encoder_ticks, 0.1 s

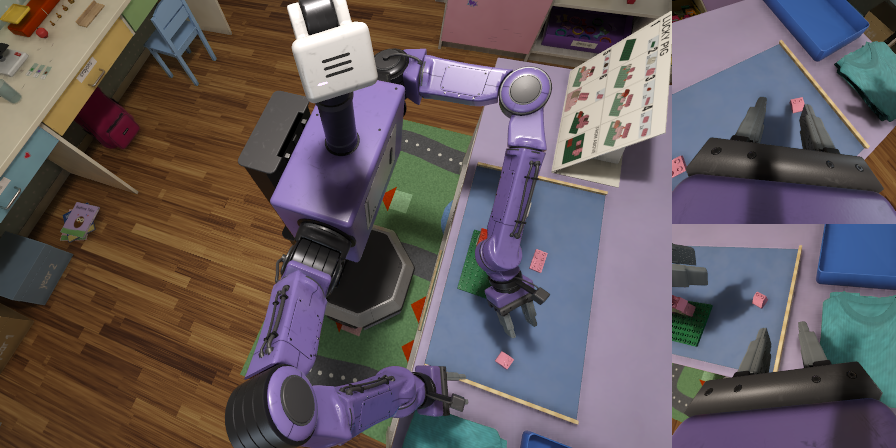R joints 165 45 -31 136 -56 22 154, 429 -347 146, 66 24 -71, 34 -94 0, 40. L joints 101 3 60 93 32 42 73, 527 -159 143, 54 -50 -68, -68 -74 0, 48. Torso joints 788. Base. Camera 258 -362 1077, -24 30 -92, 93 36 -13
3929,2558,1699,3599,1416,2301,3803,40,3193,2078,2728,3106,2414,2521,2874,48,788,0,0,2048

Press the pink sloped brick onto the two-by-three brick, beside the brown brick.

3930,2559,1699,3599,1415,2301,3803,40,3168,1957,2744,2989,2416,2644,2917,48,788,0,0,2048
